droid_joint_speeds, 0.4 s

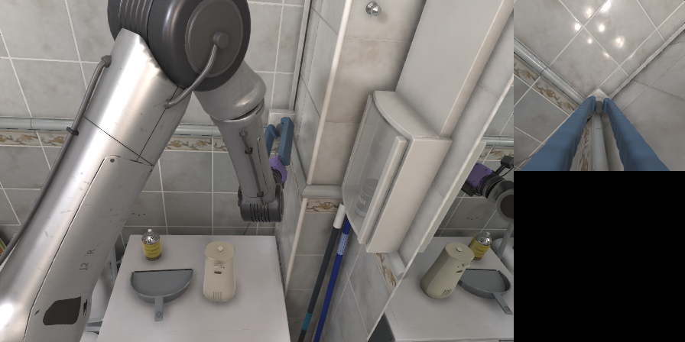R joints 45 33 127 144 68 -26, 807 -472 525, 97 -22 -10, -12 -78 61, 25. Torso joints 329. Camera -126 -298 1050, 80 -10 -59, -6 -99 8

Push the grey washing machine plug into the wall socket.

[-0.03, 0.02, -0.04, 0.03, -0.03, 0.00, 1.00, 0.000]
